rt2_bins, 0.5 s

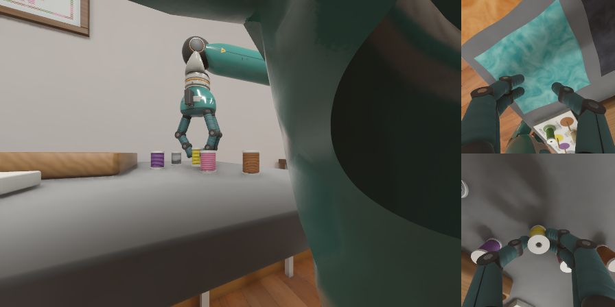R 476 -254 43, -1 0 -100, -87 -49 1, 23, tips 0 -22 145, 12 19 146, -12 19 146. L 549 456 121, 1 -1 -100, 63 -78 1, 43, tips 0 31 145, 12 -30 146, -12 -30 147. Base. Head -43 0. Camera 150 -61 38, 74 -68 0, -68 -74 0

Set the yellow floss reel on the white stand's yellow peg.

0 126 141 180 128 128 128 237 128 128 128 128 128 128 128 128 128 128 128 128 128 128 128 167 128 128 128 128 128 128 128 128 128 128 128 128 128 128
